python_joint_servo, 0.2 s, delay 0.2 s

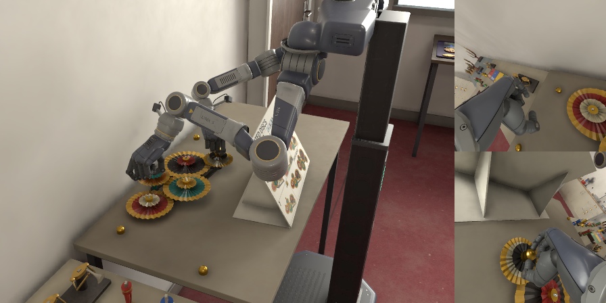R joints 2 56 -78 50 94 -79 -99, 418 57 866, 1 0 -100, -75 66 0, 11, tips 17 28 106, 18 66 107, 7 44 69, -10 40 62, -21 40 55. L joints 85 59 -84 100 26 -86 67, 444 481 1003, -1 0 -100, -54 -84 1, 19, tips 16 -23 107, 17 -71 108, 6 -43 74, -10 -40 66, -21 -39 59. Torso joints 685. Base. Camera -201 1402 1735, 34 -79 -50, -92 -40 0
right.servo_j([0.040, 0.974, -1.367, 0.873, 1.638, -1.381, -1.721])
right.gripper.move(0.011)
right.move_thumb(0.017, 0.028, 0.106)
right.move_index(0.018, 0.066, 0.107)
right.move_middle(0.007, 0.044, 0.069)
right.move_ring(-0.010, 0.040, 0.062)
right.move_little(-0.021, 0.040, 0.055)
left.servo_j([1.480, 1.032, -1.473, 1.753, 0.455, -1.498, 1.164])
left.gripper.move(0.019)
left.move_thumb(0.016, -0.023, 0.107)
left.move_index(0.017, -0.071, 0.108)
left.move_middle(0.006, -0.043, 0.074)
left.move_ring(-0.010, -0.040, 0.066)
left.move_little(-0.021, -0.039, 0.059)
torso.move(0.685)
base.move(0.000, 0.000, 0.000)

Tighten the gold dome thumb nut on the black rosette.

right.servo_j([0.355, 0.815, -1.464, 1.275, 1.325, -1.011, -0.946])
right.gripper.move(0.000)
right.move_thumb(0.018, 0.035, 0.103)
right.move_index(0.018, 0.059, 0.105)
right.move_middle(0.007, 0.044, 0.064)
right.move_ring(-0.010, 0.041, 0.057)
right.move_little(-0.021, 0.040, 0.052)
left.servo_j([1.479, 1.033, -1.472, 1.752, 0.456, -1.498, 1.163])
left.move_index(0.017, -0.072, 0.108)
left.move_middle(0.006, -0.044, 0.073)
